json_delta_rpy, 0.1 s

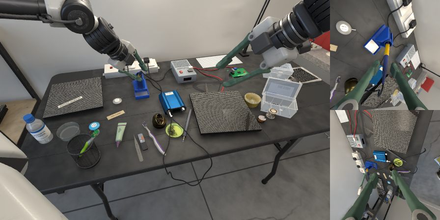R 673 112 287, 10 57 -81, -55 -65 -52, 44. L 703 464 156, 57 -8 -82, 81 -9 57, 34. Camera 225 43 554, 60 37 -71, 53 -85 0

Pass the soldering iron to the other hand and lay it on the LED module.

{"left": {"grip": 0.00}}
